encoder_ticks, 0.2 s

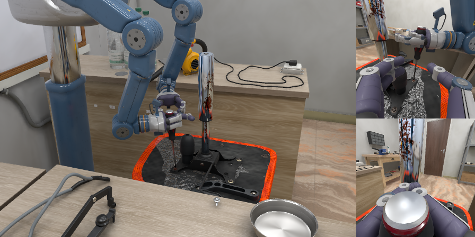R joints 66 1 88 150 -112 -105, 490 -125 841, 89 45 4, 45 -89 7, 0, tips 0 1 138, 12 -32 64, -12 -32 63. L joints 68 -9 90 126 -92 -111, 381 -41 810, 43 -89 -14, -90 -44 0, 42, tips 0 30 145, 12 -29 147, -12 -29 147. Torso joints 839. Camera 831 -1193 1364, -31 85 -42, 94 34 -2
2801,2059,3044,3751,770,856,0,0,1,138,12,-32,64,-12,-32,63,2821,1942,3070,3485,997,790,42,0,30,145,12,-29,147,-12,-29,147,839

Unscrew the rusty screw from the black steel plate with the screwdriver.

2796,2060,3036,3751,775,858,0,0,7,136,12,13,22,-12,17,25,2821,1942,3069,3485,997,790,43,0,30,145,12,-30,147,-12,-29,147,839
